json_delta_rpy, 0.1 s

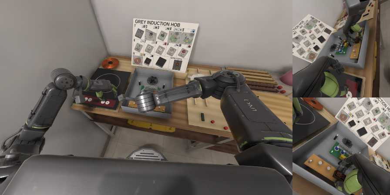R 386 18 63, -1 1 -100, 99 -14 -1, 26, tips 14 26 124, 23 67 126, 6 68 125, -10 40 60, -22 40 54. L 399 224 108, 3 -1 -100, -59 81 -3, 37, tips 15 -21 124, 23 -73 125, 7 -72 125, -10 -40 66, -22 -39 60. Base. Head 3 55. Camera 95 5 555, 57 3 -82, 5 -100 0

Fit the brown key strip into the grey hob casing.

{"right": {"grip": 0.28}}
